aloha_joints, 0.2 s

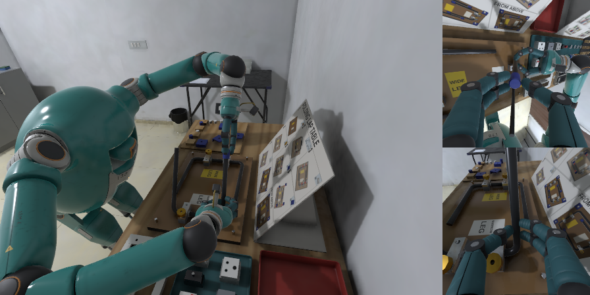R joints 71 71 -34 92 130 -64 23, 548 -154 73, 2 87 -50, 100 -2 1, 7, tips 0 -12 145, 12 12 146, -12 12 146. L joints 133 48 -78 81 -58 69 -29, 548 -66 205, 0 -53 -85, -1 -85 53, 18, tips 0 17 145, 12 -18 146, -12 -18 146. Torso joints 350. Base. Camera 647 -591 563, -18 82 -55, 98 19 -4
[2.320, 0.845, -1.366, 1.421, -1.008, 1.200, -0.506, 0.14, 0.000, 0.017, 0.145, 0.012, -0.018, 0.146, -0.012, -0.018, 0.146, 1.232, 1.246, -0.597, 1.614, 2.274, -1.123, 0.406, 0.06, 0.000, -0.012, 0.145, 0.012, 0.012, 0.146, -0.012, 0.012, 0.146, 0.350, 0.000, 0.000, 0.000]

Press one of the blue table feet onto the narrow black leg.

[2.320, 0.846, -1.366, 1.423, -1.008, 1.199, -0.505, 0.23, 0.000, 0.023, 0.145, 0.012, -0.023, 0.146, -0.012, -0.023, 0.146, 1.231, 1.248, -0.596, 1.617, 2.276, -1.124, 0.407, 0.00, 0.000, 0.008, 0.134, 0.012, -0.006, 0.138, -0.012, -0.004, 0.139, 0.350, 0.000, 0.000, 0.000]
